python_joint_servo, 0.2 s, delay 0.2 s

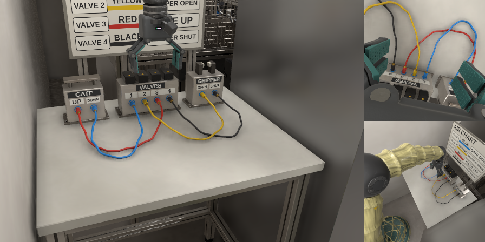R joints 148 4 -15 91 6 -57 25, 780 -396 211, -1 0 -100, 68 73 0, 112. Torso joints 557. Base. Camera 312 386 511, 39 -80 -45, -89 -45 3
arm.servo_j([2.576, 0.073, -0.264, 1.582, 0.097, -1.002, 0.432])
arm.gripper.move(0.112)
torso.move(0.557)
base.move(0.000, 0.000, 0.000)

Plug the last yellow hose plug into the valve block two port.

finish()
